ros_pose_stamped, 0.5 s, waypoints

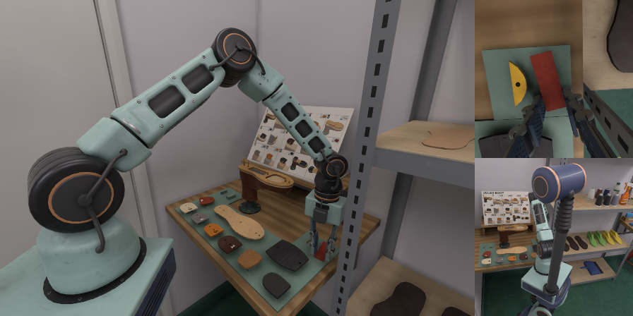R 302 -457 808, 0 -1 -100, -56 -83 1, 29. Base. Camera -234 -275 1284, 94 11 -32, 10 -99 -4
pose: {position: {x: 0.3016, y: -0.4566, z: 0.8081}, orientation: {x: 0.957, y: -0.290, z: 0.003, w: 0.005}}
gripper: {position: 0.0290}
base: {forward: 0.0000, left: 0.0000, turn_left: 0.000}

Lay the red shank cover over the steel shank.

pose: {position: {x: 0.3024, y: -0.4558, z: 0.8275}, orientation: {x: 0.956, y: -0.292, z: 0.003, w: 0.005}}
gripper: {position: 0.0192}
